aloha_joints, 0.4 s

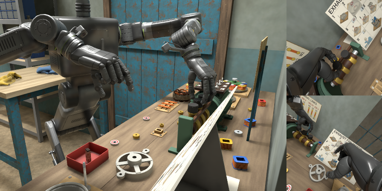R joints 71 56 -54 114 -109 57 -154, 513 -152 239, 18 28 -94, 82 48 31, 51, tips 15 2 124, 15 91 126, 6 44 74, -10 41 66, -22 39 60. L joints 107 41 -106 102 65 -63 67, 557 156 162, -1 0 -100, -100 5 1, 36, tips 15 -21 124, 24 -73 126, 6 -72 126, -10 -40 66, -21 -39 59. Torso joints 271. Camera 1002 -451 414, -74 60 -32, 63 78 1
[1.860, 0.711, -1.853, 1.774, 1.128, -1.091, 1.168, 0.38, 0.015, -0.021, 0.124, 0.024, -0.073, 0.126, 0.006, -0.072, 0.126, -0.010, -0.040, 0.066, -0.021, -0.039, 0.059, 1.232, 0.975, -0.934, 1.992, -1.905, 0.995, -2.682, 0.53, 0.015, 0.002, 0.124, 0.015, 0.091, 0.126, 0.006, 0.044, 0.074, -0.010, 0.041, 0.066, -0.022, 0.039, 0.060, 0.271]

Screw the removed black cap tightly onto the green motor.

[1.856, 0.431, -1.851, 1.578, 1.189, -1.659, 1.997, 0.38, 0.015, -0.021, 0.124, 0.024, -0.073, 0.126, 0.006, -0.072, 0.126, -0.010, -0.040, 0.066, -0.021, -0.039, 0.059, 1.239, 0.974, -0.931, 1.995, -1.901, 1.002, -2.680, 0.53, 0.015, 0.001, 0.124, 0.015, 0.091, 0.126, 0.006, 0.044, 0.074, -0.010, 0.041, 0.065, -0.021, 0.039, 0.060, 0.269]
